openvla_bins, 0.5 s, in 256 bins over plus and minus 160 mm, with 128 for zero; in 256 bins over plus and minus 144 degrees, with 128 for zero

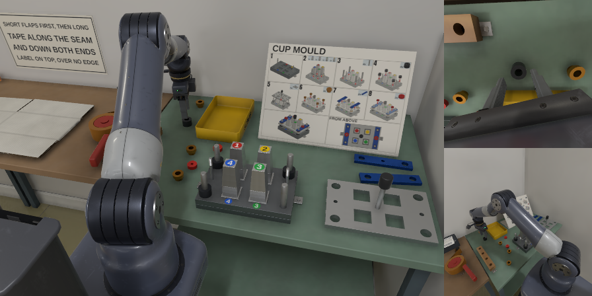R -125 -128 1209, 6 80 60, 1 -60 80, 49. Base. Camera 681, -5 -79 -61

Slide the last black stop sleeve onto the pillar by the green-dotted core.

128 130 130 128 128 128 113 128 128 128
